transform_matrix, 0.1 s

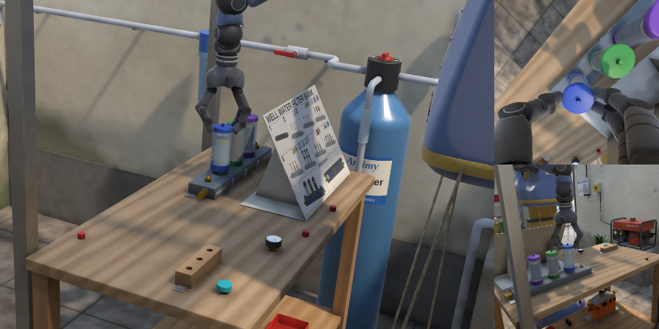R 802 -354 180, -1 1 -100, -74 -67 0, 49, tips 0 -35 176, 15 36 178, -15 36 178. Base. Camera -21 1427 798, 36 -87 -35, -91 -41 8
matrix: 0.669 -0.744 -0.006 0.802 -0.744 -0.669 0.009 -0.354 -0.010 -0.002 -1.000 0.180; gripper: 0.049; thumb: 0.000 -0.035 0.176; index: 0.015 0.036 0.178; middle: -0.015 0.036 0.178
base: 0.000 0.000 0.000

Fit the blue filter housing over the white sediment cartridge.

matrix: 0.669 -0.744 -0.006 0.803 -0.744 -0.669 0.008 -0.354 -0.010 -0.001 -1.000 0.176; gripper: 0.034; thumb: 0.000 -0.018 0.172; index: 0.015 0.022 0.175; middle: -0.015 0.022 0.175
